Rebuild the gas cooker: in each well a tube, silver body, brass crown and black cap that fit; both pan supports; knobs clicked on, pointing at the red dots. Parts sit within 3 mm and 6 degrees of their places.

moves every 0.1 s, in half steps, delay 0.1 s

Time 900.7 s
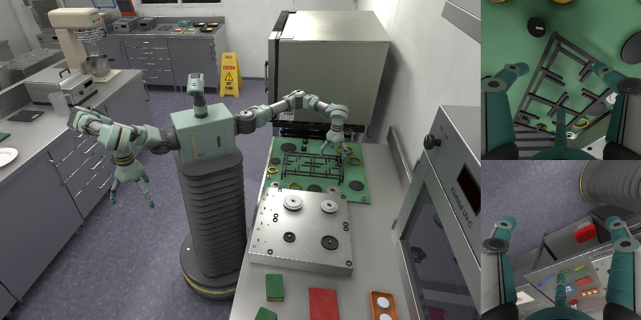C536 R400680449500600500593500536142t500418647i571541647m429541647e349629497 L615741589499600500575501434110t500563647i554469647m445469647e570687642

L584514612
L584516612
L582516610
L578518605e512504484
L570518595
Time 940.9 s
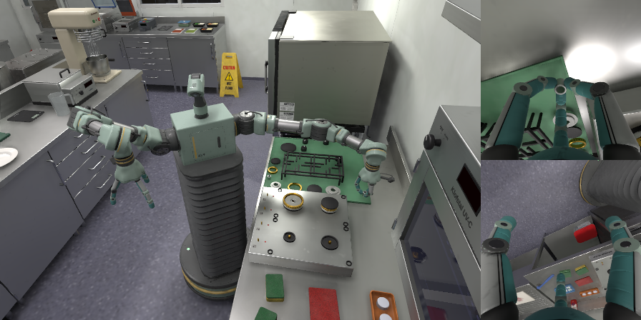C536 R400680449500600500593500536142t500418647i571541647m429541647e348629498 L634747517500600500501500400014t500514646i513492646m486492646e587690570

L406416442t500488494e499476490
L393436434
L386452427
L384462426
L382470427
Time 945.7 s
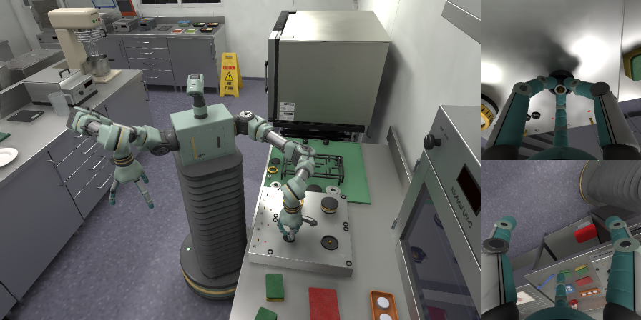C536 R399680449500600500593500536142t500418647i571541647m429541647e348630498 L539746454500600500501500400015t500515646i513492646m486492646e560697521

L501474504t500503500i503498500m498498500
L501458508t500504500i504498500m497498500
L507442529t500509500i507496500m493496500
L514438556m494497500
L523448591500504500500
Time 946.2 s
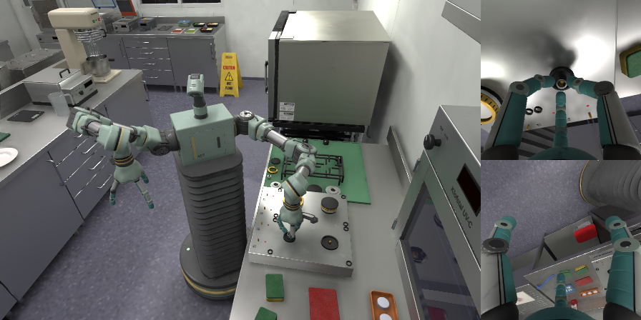C536 R399680449500600500593500536142t500418647i571541647m429541647e348630498 L539740456500600500501500400028t500522646i519489646m481489646e562692523

L529460617500506500500e571492584
Re508504493 L535474634501510502500e574504598
L536482640501512502500
L537490641503514501500
L535494642502514499500
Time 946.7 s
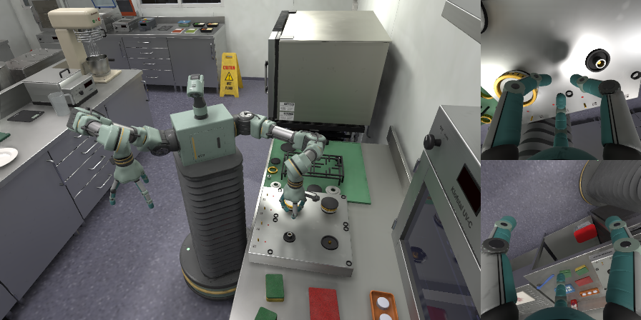C536 R399680449500600500593500536142t500418647i571541647m429541647e348630498 L546733480500600499495499400035t500526646i522487646m478487646e578692544

L535498642502512499500
L535498642500512500500
L535500642501512502500
L534500640503512501500
L534502640503512501500
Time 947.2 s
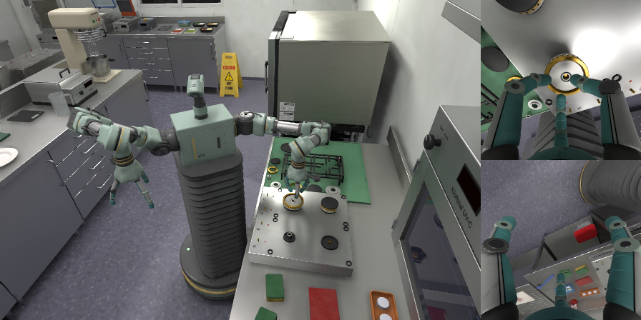C536 R399680449500600500593500536142t500418647i571541647m429541647e348630498 L554733511500600499485499401035t500526646i522487646m478487646e587692571

L534502640502512499500
L534504640500514500500
L534506640500514500500
L534506640500512500500
L534506640502512499500
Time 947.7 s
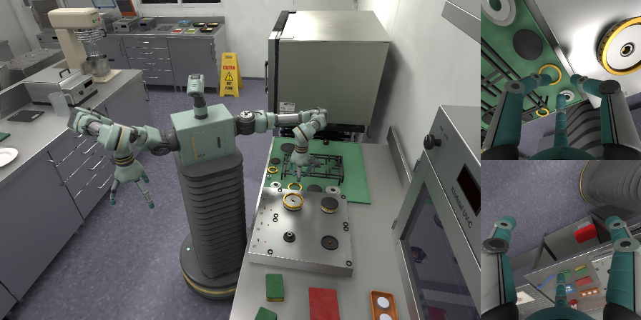C536 R400680449500600500593500536142t500418647i571541647m429541647e349630498 L560734537500600499477499403035t500526646i522487646m478487646e587689604

L534506640502512499500
L532506639502512499500e431456665
L532508639501512502500e416456657
L532510639500512500500e404460646
L533514634500512500500
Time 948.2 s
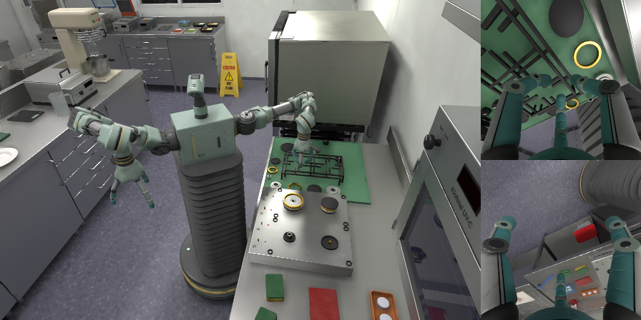C536 R400680449500600500593500536142t500418647i571541647m429541647e349630497 L568736566500600500469500405035t500526646i522487646m478487646e572682639

L531516629500510500500
L527516611
L521518592502504499500
L514520565
L510520543
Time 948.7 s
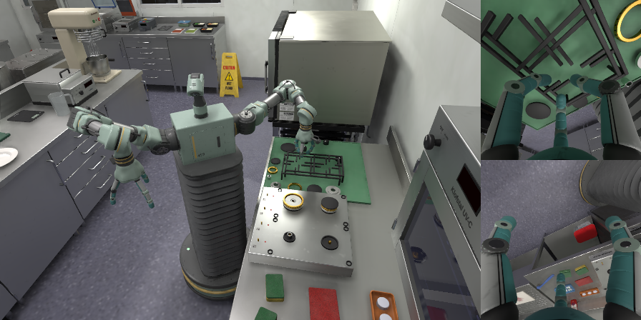C536 R399680449500600500593500536142t500418647i571541647m429541647e349630497 L574740589499600500463500407035t500526646i522487646m478487646e554677658

L505514522
L501506510
hold
hold
hold
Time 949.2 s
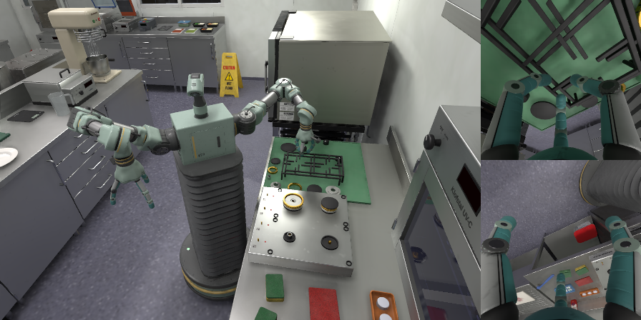C536 R400680449500600500593500536142t500418647i571541647m429541647e349630497 L575743593500600500463500407035t500526646i522487646m478487646e552677659

hold
L498498501
L497498499
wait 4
B503495504
B509487511
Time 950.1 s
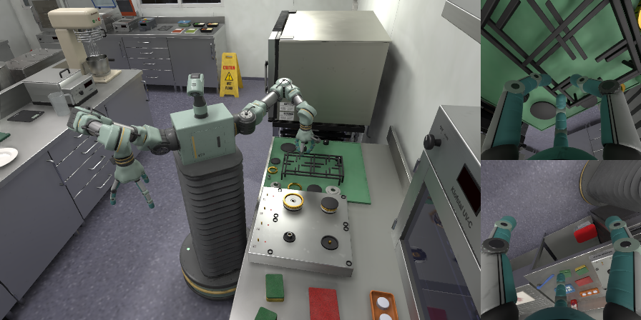C536 R400680449500600500593500536142t500418647i571541647m429541647e349630497 L574743593500600500463500407035t500526646i522487646m478487646e552677659

L496496499 B517477520
B524469527
B530460533
B535453539
B540448544
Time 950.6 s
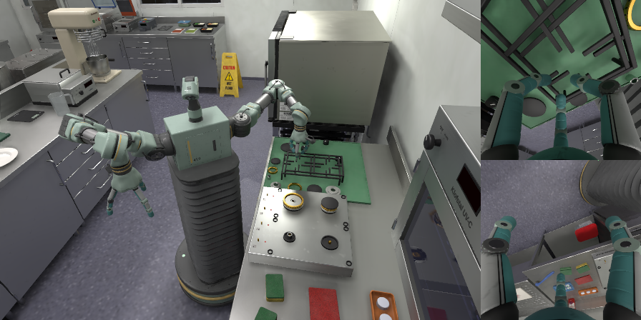C536 R401680431500600500590500544142t500418647i571541647m429541647e346630470 L563743589500600500471500404035t500526646i522487646m478487646e533677651

B543446548
B544444549
B543444549
B542446547
B540449545
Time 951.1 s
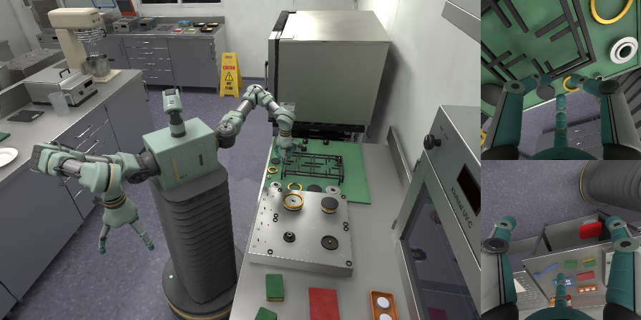C536 R409680395500600500581500558142t500418647i571541647m429541647e349630425 L543743578500600500487500401035t500526646i522487646m478487646e502677635

B536453541
B531459535
B525467528
B518476521
B511485513
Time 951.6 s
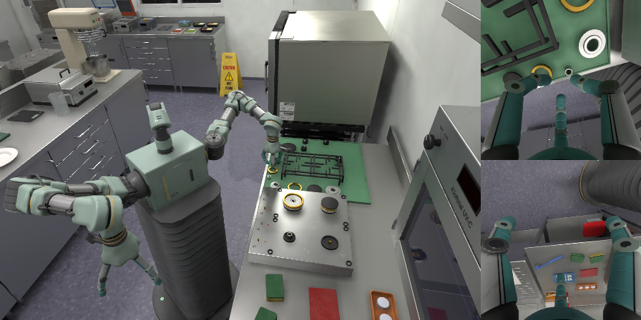C536 R420681367500600500573500568142t500418647i571541647m429541647e355630394 L528742566500600501501501400035t500526646i522487646m478487646e482677621

hold
hold
hold
hold
hold
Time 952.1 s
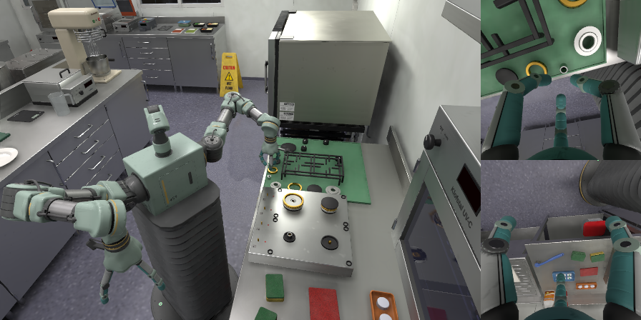C536 R421680368500600500572500569142t500418647i571541647m429541647e355630392 L527743567500600500502500400035t500526646i522487646m478487646e481677619

hold
hold
hold
hold
hold
